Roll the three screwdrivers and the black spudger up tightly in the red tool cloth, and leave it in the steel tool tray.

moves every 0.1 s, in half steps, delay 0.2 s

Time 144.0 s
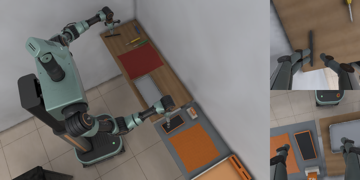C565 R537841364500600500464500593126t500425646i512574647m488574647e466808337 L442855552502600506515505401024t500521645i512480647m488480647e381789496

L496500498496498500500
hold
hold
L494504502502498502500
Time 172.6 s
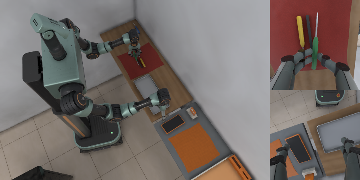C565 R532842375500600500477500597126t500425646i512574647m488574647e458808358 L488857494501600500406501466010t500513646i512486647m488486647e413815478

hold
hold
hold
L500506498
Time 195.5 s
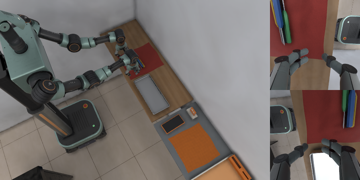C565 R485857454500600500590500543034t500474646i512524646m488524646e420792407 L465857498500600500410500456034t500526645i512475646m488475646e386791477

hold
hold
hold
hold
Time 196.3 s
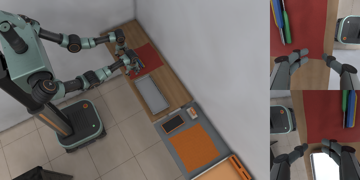C565 R485857454500600500590500543034t500474646i512524646m488524646e420793407 L464857498500600500410500456034t500526645i512475646m488475646e386792477

R499536510 L497534508
R498524500 L496524500500498500500
R498512496 L496512498
hold
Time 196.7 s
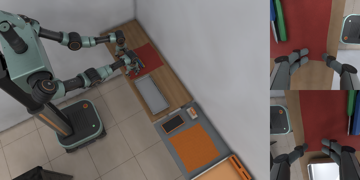C565 R484865458499600500589501545034t500474646i512524646m488524646e424788409 L463865501500600500410500456034t500526645i512475646m488475646e387790480

hold
hold
hold
R496500498 L498500498
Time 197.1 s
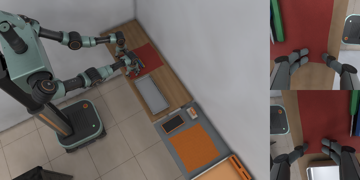C565 R485866458500600500589500545033t500474646i512524646m488524646e425787409 L463866501500600500411500455034t500526645i512475646m488475646e388789481

R496502496t500504500i500497501m500497501 L498502498t500497500i500504500m500503500
Rt500505500i500496500m500496500 L496504498t500496500m500504500
R496504498t500505500i500495500 Li500504500
Rt500505500i500495500m500495500 Lt500496500i500504500m500504500
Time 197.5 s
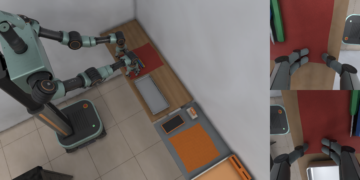C565 R485866458500600500589500545031t500476646i512524647m488524647e425787409 L463867501500600500411500455032t500525645i512477646m488476646e388789481

Rt500505500i500495500 L496506500t500496501i500504501m500504501
Rt500505500i500495500m500496500 Li500504501
Rt500505500i500495500m500495500 L496506498t500496500i500504500m500504500
Rt500505500i500495500 Lt500495500i500506500m500505500
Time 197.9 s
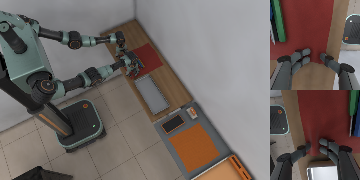C565 R484866458500600500589500545020t500481645i512519647m488519646e425786409 L463866501500600500411501455023t500520645i512481647m488480646e388788481

Rt500504500i500495500m500496500 L496506498t500495500m500505500
Rt500504500i500495500m500496500 Lt500496500i500505500m500505500
Rt500504500i500495500m500496500 Lt500496500i500505500m500505500
Rt500504500i500495500m500496500 L494504498t500496500i500505500m500505500
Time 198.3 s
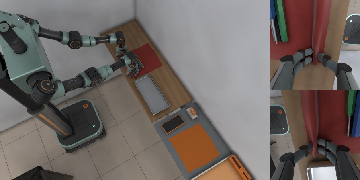C565 R484867458500600500589500545010t500487645i512513646m488514646e425786409 L464866501500600500411501455013t500515645i512486647m488485647e388788481

R496504496t500504500i500495500m500496500 Lt500496500i500505500m500505500
Rt500504500i500496500m500496500 Lt500496500i500505500m500505500
Ri500496500m500496500 Lt500496500i500505500m500505500
Rt500504500i500496500m500496500 L496506498t500496500i500505500m500504500
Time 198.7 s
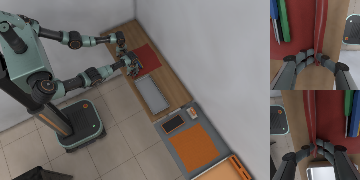C565 R485867458500600500589500545000t500492645i512508646m488509646e425786409 L463866501500600500411500455002t500511645i512491646m488491646e388788481

Ri500495500m500496500 Lt500496500i500505500m500505500
Rt500502500i500495500m500496500 Lt500498500i500505500m500505500
Rt500499500i500499500m500495500 L494506498t500501500i500505500m500505500
Rm500495500 Lt500495498i500504498m500504498
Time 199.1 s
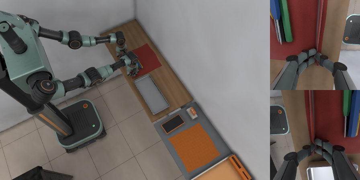C565 R484866458500600500589500545000t500493646i512506647m488506647e425786409 L464866501501600500411501455000t500508646i512495647m488495647e388788481

Rt500504499i500497499m500498499 Lt500490496i500507496m500507496
Rt500508497i500493498m500496498 L492506497t500486494i500509495m500509495
Rt500512495i500490496m500493496
Rt500512494m500492496
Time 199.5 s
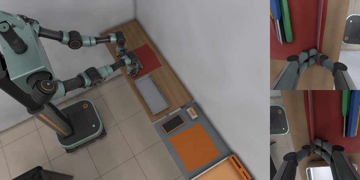C565 R485866458500600500589500545000t500492646i512506647m488504647e425786409 L464866501500600500411500455000t500508646i512496647m488496647e388788481

R496504496
hold
hold
hold
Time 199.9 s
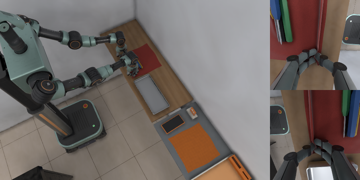C565 R485866458500600500589500545000t500493646i512505647m488504647e425786409 L463866501500600500411500455000t500508646i512496647m488496647e388789481

hold
hold
hold
hold
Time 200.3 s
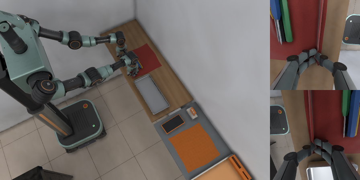C565 R485866458500600500589500545000t500493646i512505647m488504647e425786409 L463866501500600500411500455000t500508646i512496647m488496647e388789481

hold
hold
hold
hold
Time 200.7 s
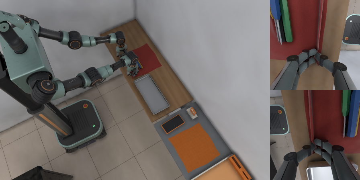C565 R485866458500600500589500545000t500493646i512505647m488504647e425786409 L463866501500600500411500455000t500508646i512496647m488496647e388789481

R489496493500500504500 L488498495496502502500
R481488487503500508500 L479490492490502503500
R475480484507500510500 L473480490486500501500
R473476482509500513500 L471474490482500499500
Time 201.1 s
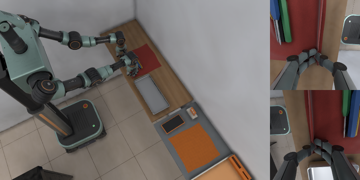C565 R483866457498600501589502545000t500493646i512505647m488504647e425787409 L462866500499600498410498455000t500508646i512496647m488496647e388789481

R473478482511500515500 L471476488480500499500
R479482486513500513500 L475482492482500499500
R487490493509500509500 L486490495488500501500
hold
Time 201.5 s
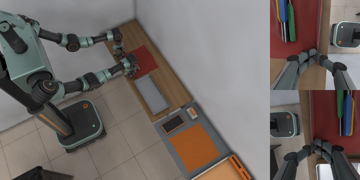C565 R478862454489599508589507545000t500493646i512505647m488504647e420794405 L457862498500599485411493456000t500508646i512496647m488496647e382795481

R500498498 L498498500
hold
hold
hold
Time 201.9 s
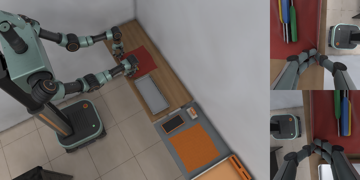C565 R478861454486598510589508545000t500493646i512505647m488504647e420796403 L456861498499598482411491456000t500508646i512496647m488496647e381796482

L496498498
hold
L496498498
hold
hold
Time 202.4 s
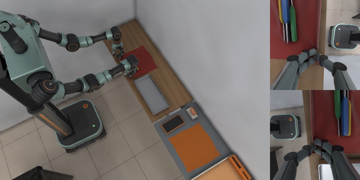C565 R477861454486598510589508545000t500493646i512505647m488504647e420796403 L456861497499598482411491456000t500508646i512496647m488496647e381796482

hold
hold
hold
hold
hold
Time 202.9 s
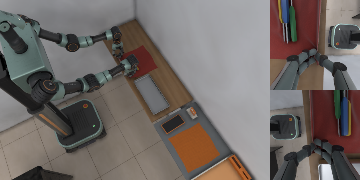C565 R477861454486598510589508545000t500493646i512505647m488504647e420796403 L456861497499598482411491456000t500508646i512496647m488496647e381797482

hold
hold
hold
hold
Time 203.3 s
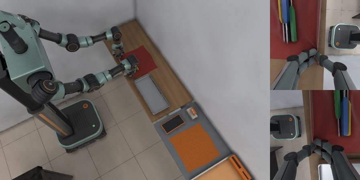C565 R477861454486598510589508545000t500493646i512505647m488504647e420796403 L456861497499598482411491456000t500508646i512496647m488496647e381797482

hold
hold
hold
hold
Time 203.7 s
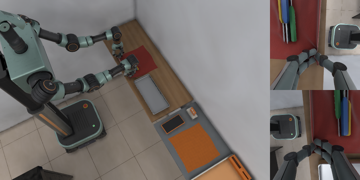C565 R477861454486598510589508545000t500493646i512505647m488504647e420796403 L456861497499598482411491456000t500508646i512496647m488496647e381797482

hold
hold
hold
hold
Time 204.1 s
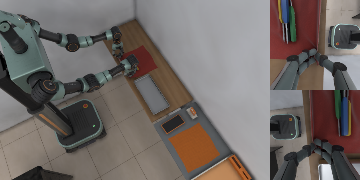C565 R477861454486598510589508545000t500493646i512505647m488504647e420796403 L456861497499598482411491456000t500508646i512496647m488496647e381797482

R504492502498500498500 L504492502504500500500
R513484507496500494500 L514486505508500499500
R525476514495500488500 L529478512512498495500
R538474521499500482500 L542474519515498489500
R546478525508500479500 L546478525513500481500
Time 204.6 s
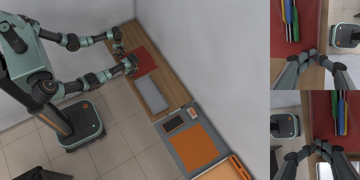C565 R480860455488599508589507545000t500493646i512505647m488504647e421794404 L458860498500599485411493456000t500508646i512496647m488496647e382795482

R550484524518500479500 L548484526508500471500
R546500521520500474500 L544500525508500469500
R542512519518500473500 L542512521512500469500
R533524516514500475500 L533522518512500473500
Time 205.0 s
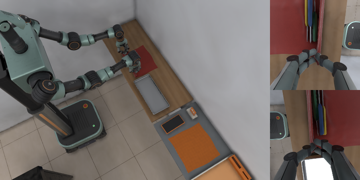C565 R491856461503599516589490545000t500493646i512505647m488504647e423791405 L469856504515599493411511455000t500508646i512496647m488496647e384793482

R529526512512500477500 L527528514510500477500
R519526509509500483500 L519524511509500483500
R510520505505500488500 L511518507507500487500
R504508502 L504508502
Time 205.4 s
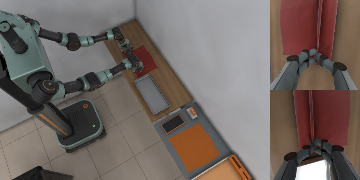C565 R498861465520595526585470543000t500493646i512505647m488504647e422793404 L477861508533595501415530457000t500508646i512496647m488496647e383795482

R498500498502500498500 L498502500
hold
hold
hold
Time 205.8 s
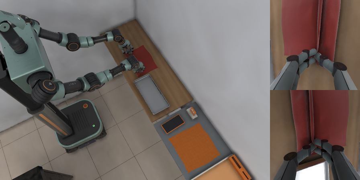C565 R500863465524593527584466542000t500493646i512505647m488504647e422794404 L478863509536593503416534457000t500508646i512496647m488496647e382795482

hold
hold
hold
hold
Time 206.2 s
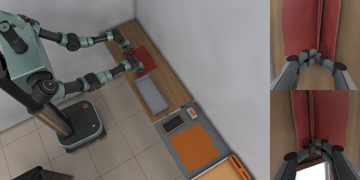C565 R500863465524593527584466542000t500493646i512505647m488504647e421794404 L478863509536593503416534457000t500508646i512496647m488496647e382795482

hold
hold
hold
hold
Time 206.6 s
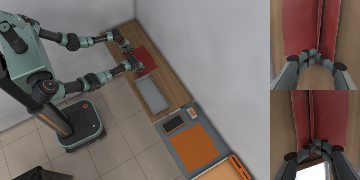C565 R500863465524593527584466542000t500493646i512505647m488504647e421794404 L478863509536593503416534457000t500508646i512496647m488496647e382795482

hold
hold
hold
hold
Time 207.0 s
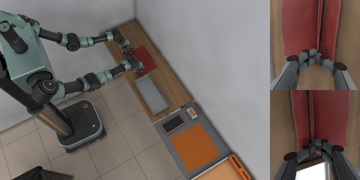C565 R500863465524593527584466542000t500493646i512505647m488504647e421794404 L478863509536593503416534457000t500508646i512496647m488496647e382795482

hold
hold
hold
hold
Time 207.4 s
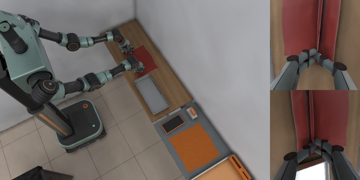C565 R500863465524593527584466542000t500493646i512505647m488504647e421794404 L478863509536593503416534457000t500508646i512496647m488496647e382795482

hold
hold
hold
R498496498t500510495i500492496m500494497 L498496498t500490495i500508496m500507496
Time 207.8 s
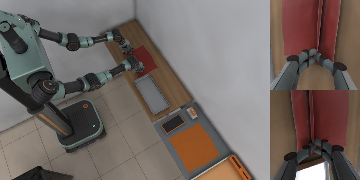C565 R500863465524593527584466542000t500493646i512505647m488504647e421794404 L478863509536593503416534457000t500508646i512496647m488496647e382795482

R498494498t500501498i500500498m500502499 L498494498t500498497i500499498m500499498
R498492498t500491500i500510500m500511500 L498492498t500509500i500489500m500489500
R498490498t500497500i500504500m500505500 L498490498t500503500i500495500m500495500
R498482500t500489501i500512501m500511501 L498482498t500511501i500488501m500488501
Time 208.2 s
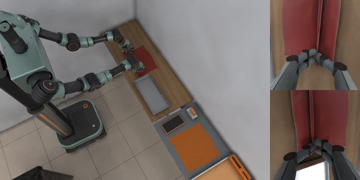C565 R500863465524593527584466542000t500493645i512506646m488505646e421794404 L479863509536593503416534457000t500508645i512495646m488495646e382795482

R498474500498500502500t500485500i500515500m500515500 L496474498498500504500t500514500i500485500m500485500
R488464495495500510500i500513500 L487464493495502510500t500513500
R475458488491500519500t500492500m500509500 L477458488491502519500
R462466481486500525500t500497500 L462466481488500525500
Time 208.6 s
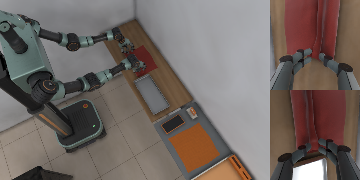C565 R500859465522594526585468542023t500479646i512519647m488519647e421794404 L478859509534594502415532457023t500521645i512481647m488481646e382795482

R452478476482500527500 L452476476486498531500m500499500
R446492474480500528500 L448490472490500533500
R446500476478500526500 L448500472494500533500
R456504479481500519500 L456504477496500528500
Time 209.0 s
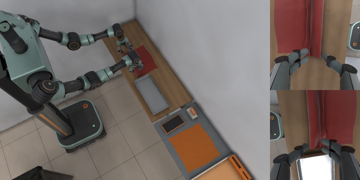C565 R491854461505599516589488544034t500474646i512525647m488525647e423792405 L470853504516599494411512455034t500526645i512475646m488475646e384793482

R471502484487500513500 L471502486497500518500
R483500491 L485500493499500508500
L492500495
hold
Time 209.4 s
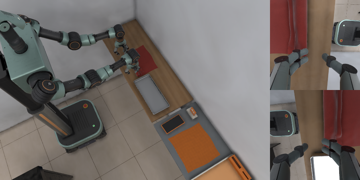C565 R483854457492600504589505545034t500474646i512525647m488525647e423790407 L462854500499600491411495455034t500526645i512475646m488475646e386791482

hold
hold
L498498500 B506500500
B517500501
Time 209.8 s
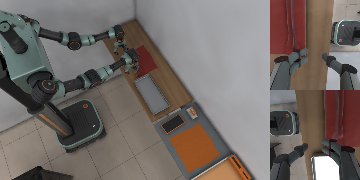C565 R483855457492600504589505545034t500474646i512525647m488525647e423790407 L462855500498600491411495455034t500526645i512475646m488475646e386791481

B529500502
R506504502 B538501502
B546501502
B553500502
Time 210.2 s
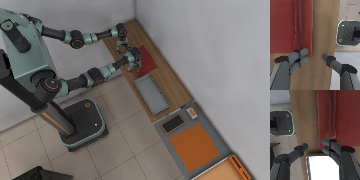C565 R490854461492600504589505545034t500474646i512525647m488525647e429789410 L468854504499600491411495455034t500526645i512475646m488475646e392791485

B553500502
B553501502
B547501502
L494496496500500500500 B541500502
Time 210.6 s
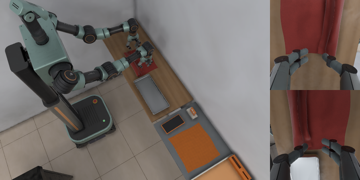C565 R510855472492600504589505546034t500474646i512525647m488525647e448790420 L488855515498600491411495454034t500526645i512475646m488475646e410791495

B531500502
B522500501
hold
L492494497
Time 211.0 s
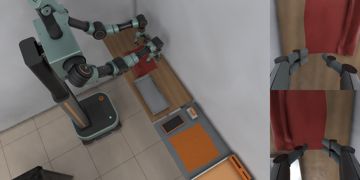C565 R524855481492600504588506546034t500474646i512525647m488525647e463790429 L502855523498600491411494454034t500526645i512475646m488475646e425791503

hold
hold
hold
hold
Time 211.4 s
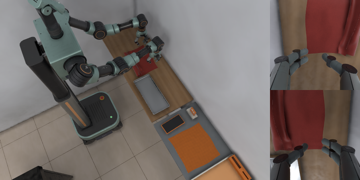C565 R524854480492600504589505546034t500474646i512525647m488525647e465791430 L502854523499600491411495454034t500526645i512475646m488475646e427792503

hold
hold
hold
hold
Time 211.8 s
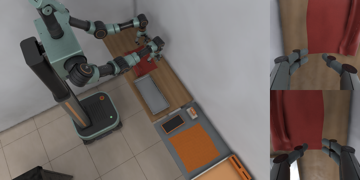C565 R525855481492600504589505546034t500474646i512525647m488525647e466790430 L503855524498600491411494454034t500526645i512475646m488475646e428791504

R495508492498500496500 L495508492504500500500
R495522488495502492500 L497522488508502497500
R493538484495502488500 L497538482512502497500
R493542484495502488500 L497542484512502497500
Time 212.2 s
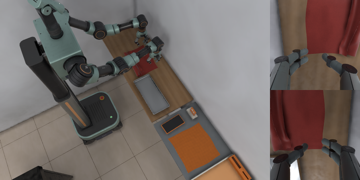C565 R524856480494600503589504546034t500474646i512525647m488525647e465791430 L502856523499600493411495454034t500526645i512475646m488475646e427791503

R493540488 L495540486508502497500
R496528496 L496528494
R498516498500500498500 L496516500502500500500
hold
